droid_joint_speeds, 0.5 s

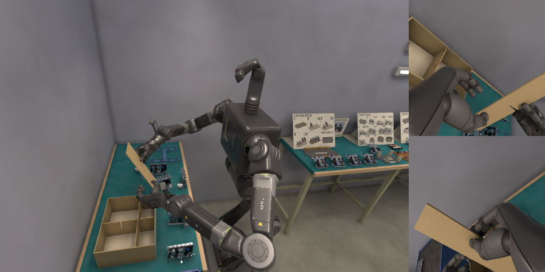R joints 35 41 -44 114 49 -36 115, 495 -34 1079, 14 99 -7, 89 -16 -44, 0, tips 15 40 123, 24 51 125, 7 51 125, -10 43 56, -22 41 51. L joints 36 58 -57 117 48 -18 121, 459 93 1033, 13 -99 -10, -89 -17 43, 36, tips 15 -21 124, 24 -72 125, 6 -73 125, -10 -41 66, -22 -39 59. Torso joints 372. Base. Camera 402 788 1686, -22 -84 -50, -98 21 8

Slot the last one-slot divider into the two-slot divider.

[0.00, 0.00, 0.00, 0.00, 0.00, 0.00, 0.00, 1.00, 0.000, 0.000, 0.000, 0.000, 0.000, 0.000, 0.000, 0.000, 0.000, 0.000, 0.000, 0.000, 0.000, 0.000, 0.000, -0.04, -0.06, 0.04, -0.01, -0.03, -0.02, 0.01, 0.64, 0.000, -0.005, 0.000, 0.000, 0.004, 0.000, 0.000, 0.004, 0.000, 0.000, 0.000, 0.000, 0.000, 0.000, 0.000, 0.001, 0.000, 0.000, 0.000]
